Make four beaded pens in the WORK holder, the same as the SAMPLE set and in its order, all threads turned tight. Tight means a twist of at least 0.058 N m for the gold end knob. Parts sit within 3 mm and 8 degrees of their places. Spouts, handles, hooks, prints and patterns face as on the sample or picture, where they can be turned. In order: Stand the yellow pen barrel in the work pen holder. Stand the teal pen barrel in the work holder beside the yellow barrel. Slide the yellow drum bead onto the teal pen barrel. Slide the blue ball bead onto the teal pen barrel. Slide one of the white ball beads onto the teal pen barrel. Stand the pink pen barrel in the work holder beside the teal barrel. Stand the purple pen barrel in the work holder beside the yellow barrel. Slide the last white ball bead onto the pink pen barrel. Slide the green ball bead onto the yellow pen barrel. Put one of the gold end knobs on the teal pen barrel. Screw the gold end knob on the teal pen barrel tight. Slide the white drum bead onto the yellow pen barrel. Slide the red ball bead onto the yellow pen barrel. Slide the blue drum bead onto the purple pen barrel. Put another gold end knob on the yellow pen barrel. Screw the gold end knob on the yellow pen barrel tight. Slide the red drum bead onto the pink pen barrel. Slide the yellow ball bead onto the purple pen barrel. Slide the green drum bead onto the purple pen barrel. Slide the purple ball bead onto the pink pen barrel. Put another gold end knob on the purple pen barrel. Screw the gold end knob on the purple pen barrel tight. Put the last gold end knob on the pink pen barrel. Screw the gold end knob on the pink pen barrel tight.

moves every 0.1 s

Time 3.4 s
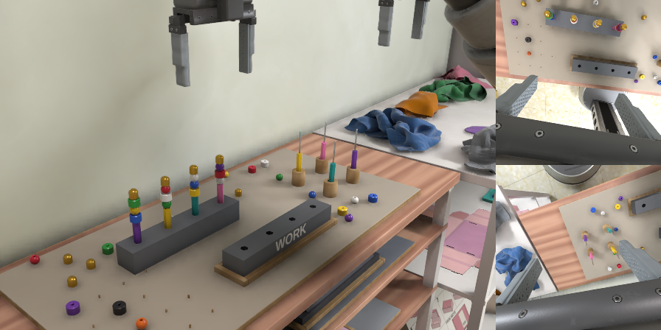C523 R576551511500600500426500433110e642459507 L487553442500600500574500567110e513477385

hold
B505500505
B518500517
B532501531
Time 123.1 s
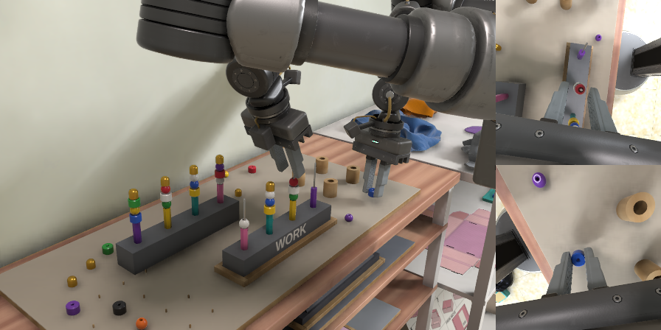C523 R566628498489599491438500579018e596539556 L517598461529592527567500426028e484520383

R484478488500499500500 L455486487496501503500e505485491
R482478486500499500500 L449489486496501504500
R482478486500499500500 L447490485496501505500
R481478486500499500500 L448491485496501505500
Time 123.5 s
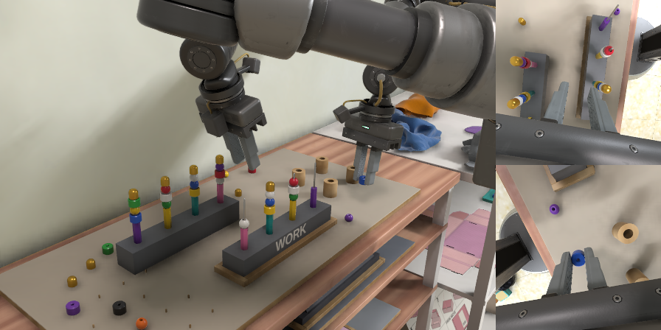C523 R558618492489599491437500578018e591531550 L496593456525594522566500425028e486515380

R481479486500498500500 L448492485496501505500
R481479485 L447493485496501505500e502488511
R480479485500499500500e491475479 L446495485495501505500
R480480485500498500500e492472478 L446496485495501505500
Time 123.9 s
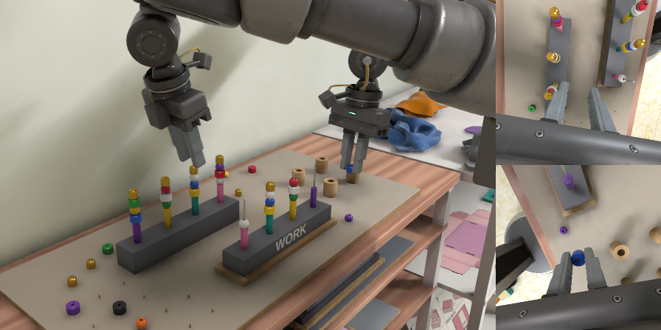C523 R550609486490599491436500577018e587523543 L474589450519597516565500424028e487510383

R480480485e493478479 L447499485496501505500
R481481485 L446502485496501505500
R480481485500499500500 L447508485496501505500
R480481485500498501500 L449514486496501505500
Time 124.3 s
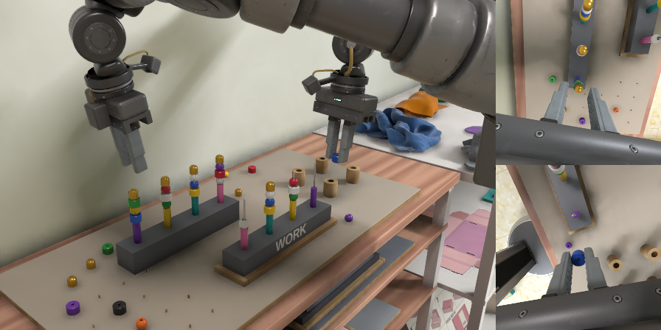C523 R541601480490599491434500575018e583515534 L451590444514599511564500423028e487510395

R481484485 L454526487495502505500
R483487487500499500500 L463536490495502506500
R487492491 L475546493496501506500
R491496493 L484551495496501505500e493538508
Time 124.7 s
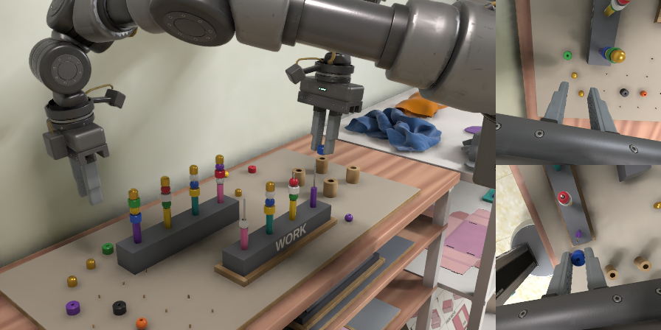C523 R534595475490599491433500574018e580512526 L435604440507600505562500422028e485520407

L492550497496501505500e494538504
R499499499 L497545499497501504500e496532501
L499533499498501503500e497525499
L500522500
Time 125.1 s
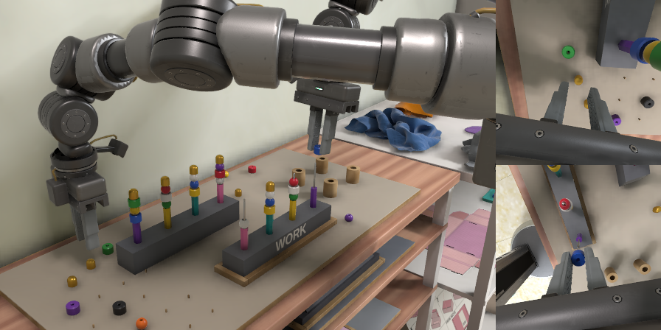C523 R532595474490599491433500574018e580511524 L432623439501600500561499421028e483534409

L500511500499500502500
hold
L500500500500500500500
hold
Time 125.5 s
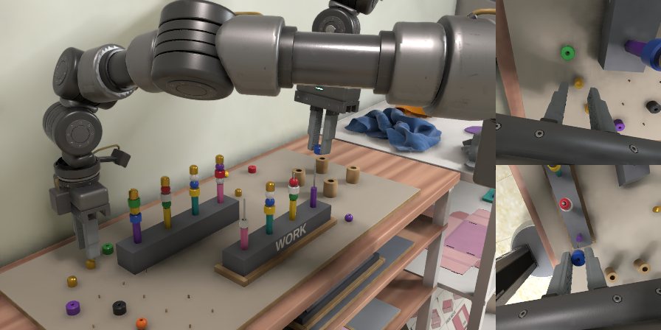C523 R532595474490599491433500574018e580511524 L432625439500600500561500421028e483536409

hold
R497501498 L501505500
R494503495 L501511499
R495505496 L501514499
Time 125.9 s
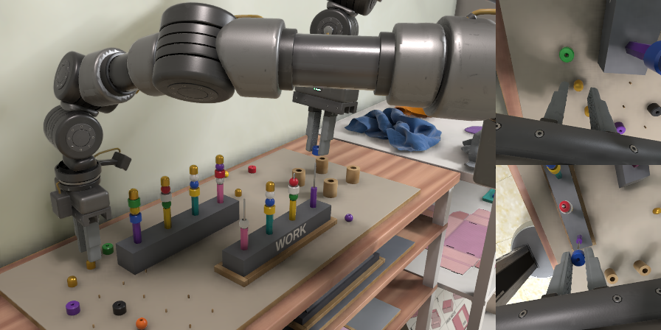C523 R531595473490599491433500574018e579512523 L433628439500600500561500421028e483538409

R499506498 L500514500
R500506500 L500510501
R501507501 L501506501
R501507501
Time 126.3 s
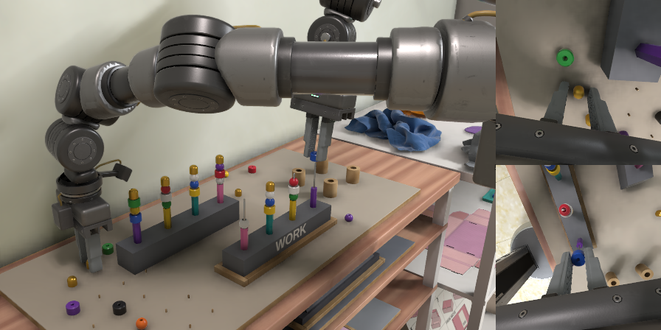C523 R531598473490599491433500574018e578514523 L433632439500600500561500421028e483541410

R500507500
R500511500
R500515500
R501517500
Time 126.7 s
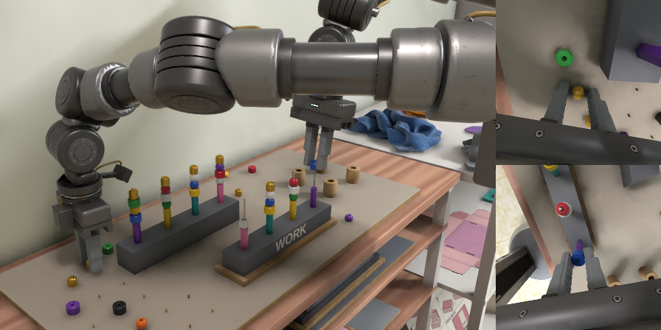C523 R531603473490599491433500574018e577517523 L433633439500600500561500421028e483541410

R501518500
R501518500
R500516500
R500511500
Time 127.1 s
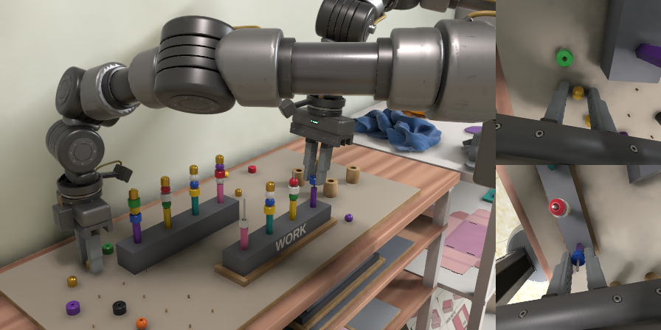C523 R531611473490599491433500574018e576522523 L433633439500600500561500421028e483541410

hold
R500501500
hold
R501500500500499500511 L500500500500500500482
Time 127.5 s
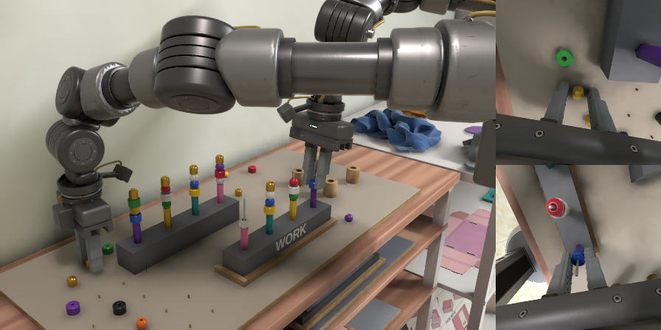C523 R531612473490599491433500574018e576523523 L433633439500600500561500421028e483541410

hold
hold
hold
R500494500500501500500 L500494500500499500500
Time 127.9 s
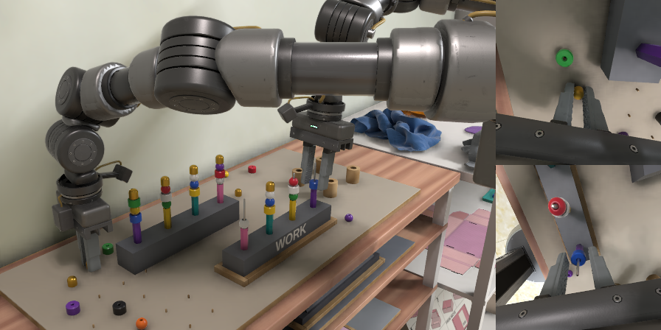C523 R531612473490599491432500574029e576523523 L433633439500600500561500421014e483541410

R500484500 L501484500500497500495
R502475502500504500500 L502470499500493501500
R505468505501510499500 L504459499500489500500
R510468512501516498500 L507451499500487500500
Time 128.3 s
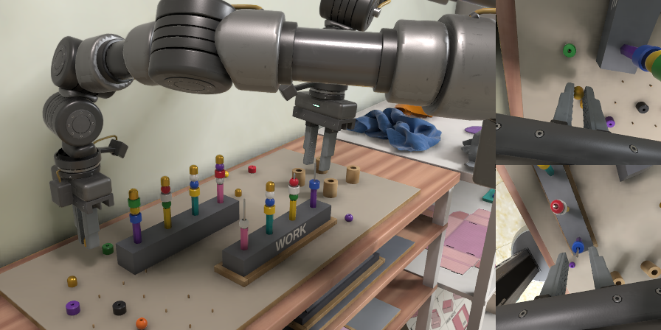C523 R532600474490599492440500580029e578517524 L433619439500600500570500429014e483534406

R518474523502518498500e514475516 L511447500500486500500
R525482531502519498500e519474523 L517447499500485500500e505460481
R529486535501519497500e521479528 L524448499500484499500e508455479
R531490536501519497500e523480527 L533454499500484499500e510458476
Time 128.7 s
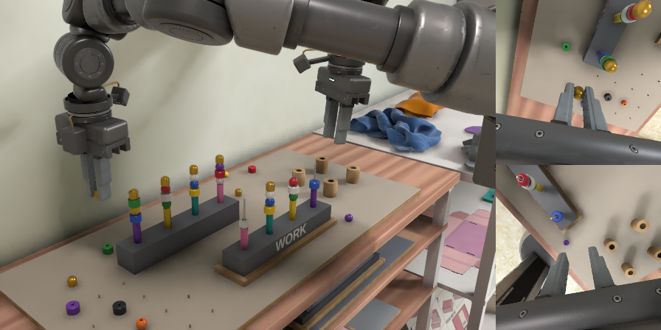C523 R543593487492600497465500594029e585507533 L442596438499600500585501447014e484518397

R530493536501519497500e523483527 L541460501500484499500e512463474
R529495534501519497500e523491528 L547470502500484499500e511471475
R529496534500519497500e523496530 L550477505500484499500e511474479
R530497535500519497500 L554485508500484499500e509482484
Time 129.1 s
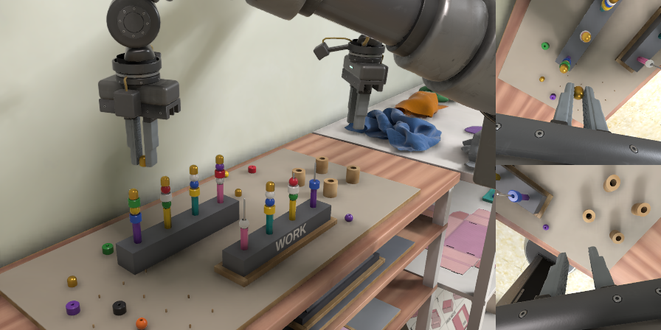C523 R556591501495600499493500600029e596502545 L462584439499600500595501468014e489504386

R530499536500519496500e527492526 L556491511500485499500e508485490
R528500534500518497500e527489521 L556498513500485499500e506488498
R525501530500516497500e525493520 L555502516500484499500e503491505
R520503523500513498500 L554506518500484499500e500497512
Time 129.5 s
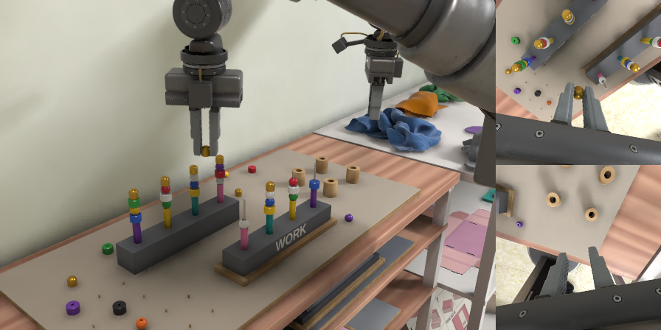C523 R568591515499600500519501598029e608499555 L485583443499600500600501491014e492498384

R514505517500509498500 L553509521500484499500e499498520
R508504510500505499500 L552512524500485499500e499498528
R503502504 L550514526500485499500e499499536
R501500501500501500500 L547515526500485499500e500501540
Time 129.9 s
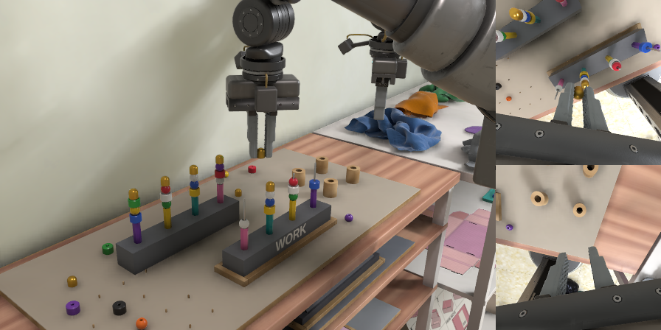C523 R571592518500600499525501597029e612500559 L507588453499600499599501514014e492497395

R500500500 L541515526501486499500e501503540
L532514522501489499500e500508535
L522512517501492499500e498511526
L512509510500495499500
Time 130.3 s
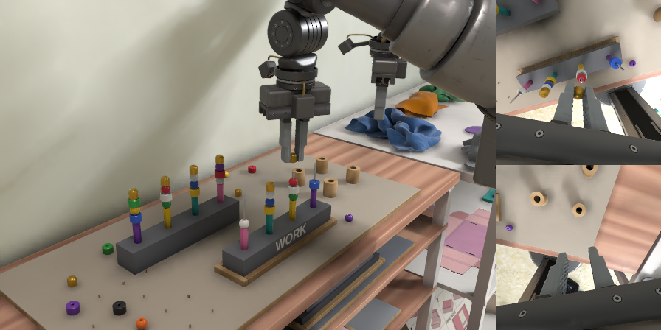C523 R571592519500600499526501597029e612500559 L519594461500600500596501529014e492500410

L505504504
hold
hold
L500500500
hold
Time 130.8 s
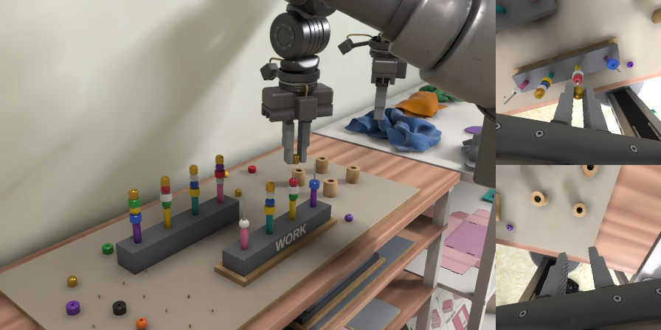C523 R571592518500600499526501597029e612500559 L520594461500600500595500530014e492500412

hold
L499500499
hold
hold
hold
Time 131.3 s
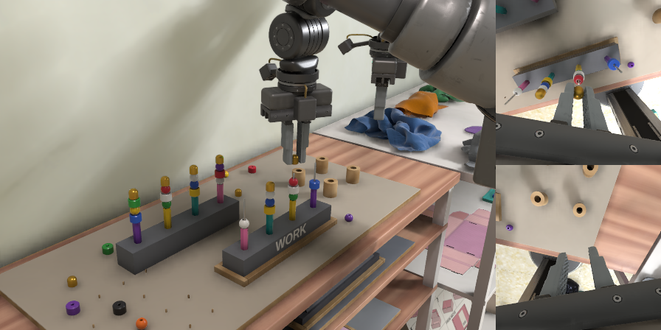C523 R571592518500600499526501597029e612500559 L520594461500600500595500530014e492501412

L500502500
L500504500
L500505500
L501506501
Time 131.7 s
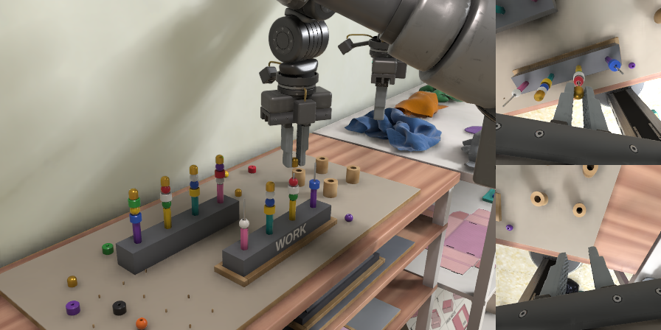C523 R571592518500600499526501597029e612500559 L520596461500600500595500530014e492502412

L501506501501500500500
L500505500
L500505499
L500506500
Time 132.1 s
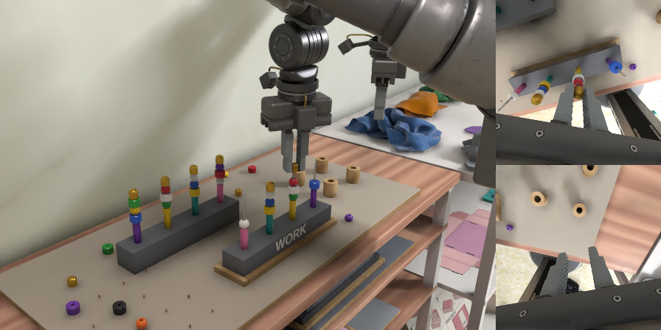C523 R571592518500600499526501597029e612500559 L520599461500600500595500530014e491503413

L500506500
L500506500
L500505500
L500504500
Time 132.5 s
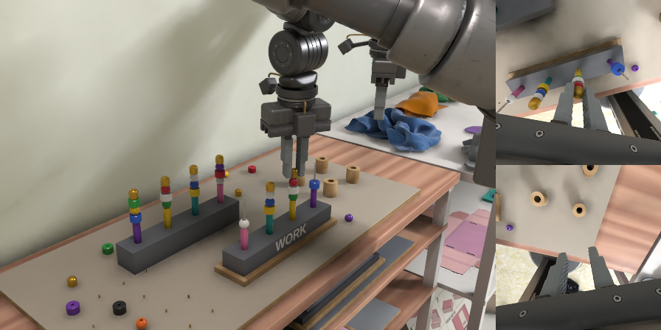C523 R571592518500600499526501597029e612500559 L520601461500600500595500530014e491505414

hold
L500500500
hold
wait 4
L500500500500501500500
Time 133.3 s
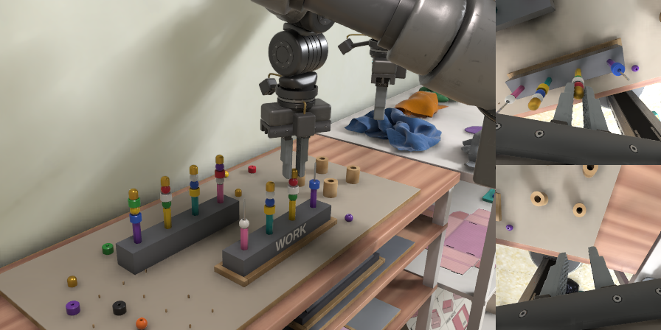C523 R571592518500600499526501597029e612500559 L520601461500600500595500530014e491506414

L500500500500517500500
L500501500500537500500
L500501500500548500500
L500500500500550500500
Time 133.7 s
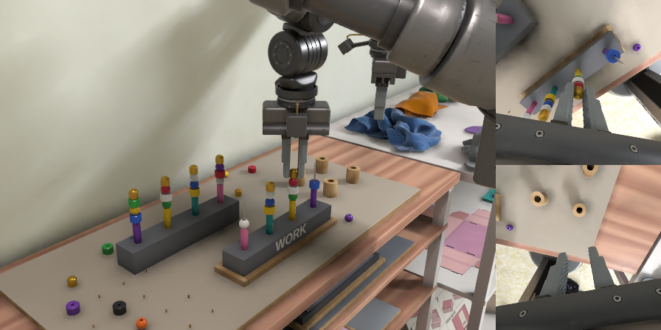C523 R571592518500600499526501597029e612500559 L520601461500600500599500485014e490506414

L500501500500550500500
L500501500500551501500
L500501500500551501500
L500501500500551500500
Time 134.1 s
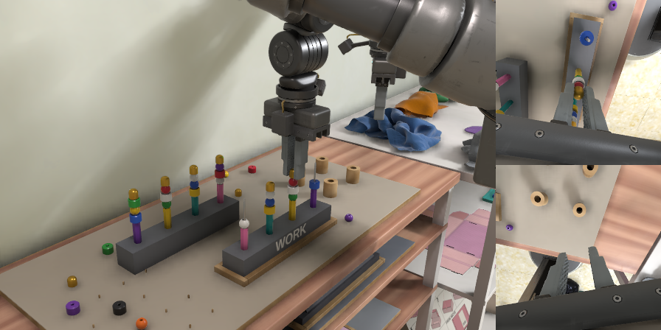C523 R571592518500600499526501597029e612500559 L520601461500600500562500422014e490507414

L500501500500551500500
L500501500501551500500
L500500500500551500500
L500500500500551500500
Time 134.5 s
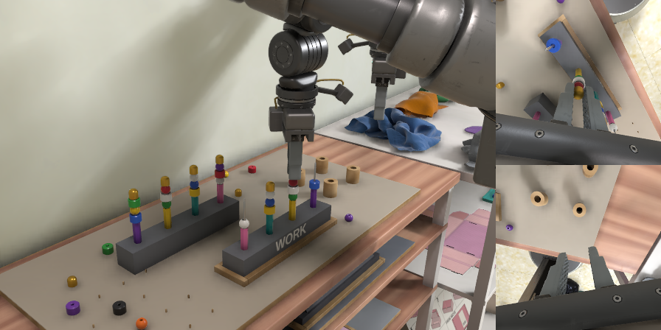C523 R571592518500600499526501597029e612500559 L520601461500600500492500400014e490508414

L500501501500551500500
L500501500501551500500
L500501500501551500500
L500501500500551500500
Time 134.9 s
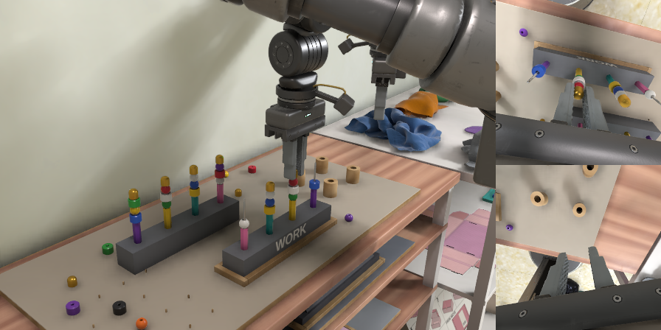C523 R571592518500600499526501597029e612500559 L520601461500600500426500433014e489509413

L500501501500550500500
L500501501501550500500
L500501500501551500500
L500500500500551500500
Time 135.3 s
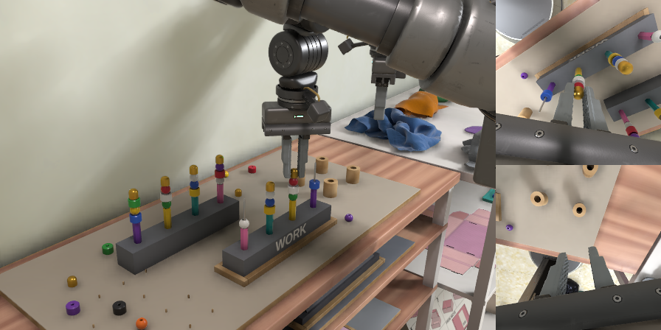C523 R571592518500600499526501597029e612500559 L520601461500600500400500502014e489509413

L500501500500551500500
L500501500500551500500
L500501500500550500500
L499501500500551500500
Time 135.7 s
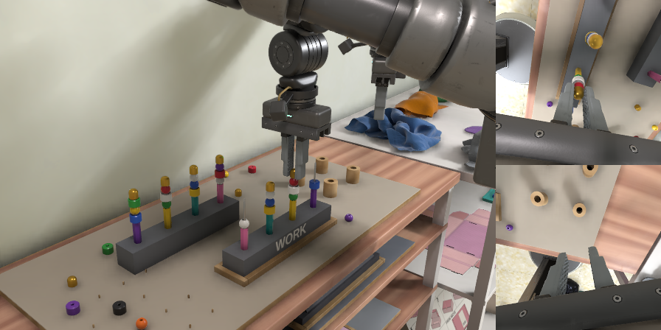C523 R571592518500600499526501597029e612500559 L520601461500600500428500570014e489510413

L499501500501551500500
L500501500501550500500
L500501500500551501500
L500500500500551501500
